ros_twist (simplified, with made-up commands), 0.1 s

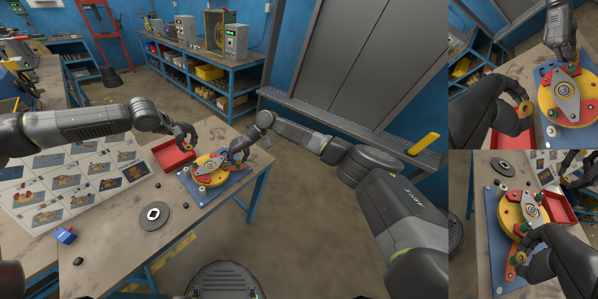R 505 -65 69, -6 -5 -100, -4 100 -5, 18, tips 13 31 124, 23 64 125, 6 64 124, -10 43 56, -22 42 51. L 500 143 166, 0 0 -100, -83 56 0, 27, tips 15 -26 124, 23 -68 125, 6 -67 125, -10 -43 56, -22 -42 51. Base. Head 0 45. Camera 75 0 579, 70 0 -71, 0 -100 0

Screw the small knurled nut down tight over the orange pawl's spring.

right_twist: {linear: {x: -0.002, y: -0.002, z: 0.008}, angular: {x: 0.01, y: 0.08, z: -1.55}}
right_gripper: {position: 0.003}
right_thumb: {thumb_x: 0.000, thumb_y: 0.000, thumb_z: 0.000}
right_index: {index_x: 0.000, index_y: 0.000, index_z: 0.000}
right_middle: {middle_x: 0.000, middle_y: 0.000, middle_z: 0.000}
right_ring: {ring_x: 0.000, ring_y: 0.000, ring_z: 0.000}
right_little: {little_x: 0.000, little_y: 0.000, little_z: 0.000}
left_twist: {linear: {x: -0.003, y: 0.003, z: 0.001}, angular: {x: 0.00, y: 0.00, z: 0.00}}
left_gripper: {position: 0.012}
left_thumb: {thumb_x: 0.000, thumb_y: 0.000, thumb_z: 0.000}
left_index: {index_x: 0.000, index_y: 0.000, index_z: 0.000}
left_middle: {middle_x: 0.000, middle_y: 0.000, middle_z: 0.000}
left_ring: {ring_x: 0.000, ring_y: 0.000, ring_z: 0.000}
left_little: {little_x: 0.000, little_y: 0.000, little_z: 0.000}
cmd_vel: {linear: {x: 0.000, y: 0.000}, angular: {z: 0.00}}
head: {pan: 0.00, tilt: 0.00}
